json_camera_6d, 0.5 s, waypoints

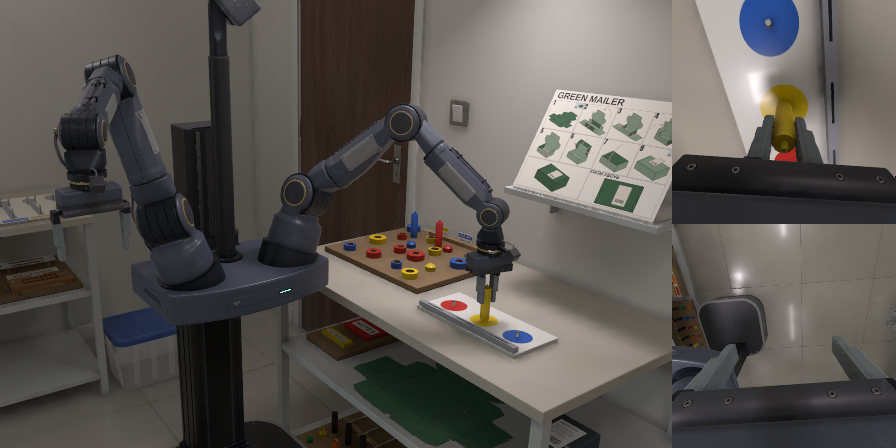R -461 46 1278, -1 95 30, -81 17 -56, 110. L 383 187 1702, -1 96 29, -94 9 -33, 23. Base. Camera 754, 1 -96 -30
{"right": {"position": [-0.461, 0.046, 1.278], "rotation": [0.586, 0.249, -0.771, -0.810, 0.166, -0.563], "gripper": 0.110}, "left": {"position": [0.383, 0.187, 1.702], "rotation": [0.348, 0.277, -0.896, -0.938, 0.094, -0.335], "gripper": 0.023}, "base": [0.000, 0.000, 0.000]}

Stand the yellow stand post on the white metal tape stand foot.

{"right": {"position": [-0.461, 0.046, 1.277], "rotation": [0.587, 0.248, -0.771, -0.810, 0.165, -0.563], "gripper": 0.110}, "left": {"position": [0.382, 0.188, 1.704], "rotation": [-0.710, 0.201, -0.675, -0.704, -0.225, 0.674], "gripper": 0.017}, "base": [0.000, 0.000, 0.000]}
